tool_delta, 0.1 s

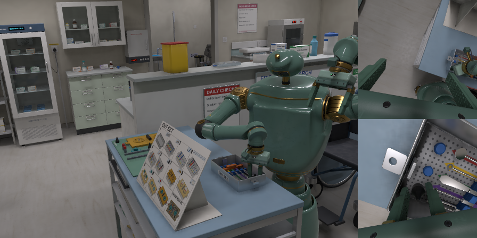R 299 650 1213, 0 100 0, -87 0 49, 30. L 481 290 1015, -39 90 -22, -50 -1 87, 110. Base. Camera 679, -1 29 96, 100 5 0

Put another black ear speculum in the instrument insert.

R501500473500500500500 L500500500 B500500500
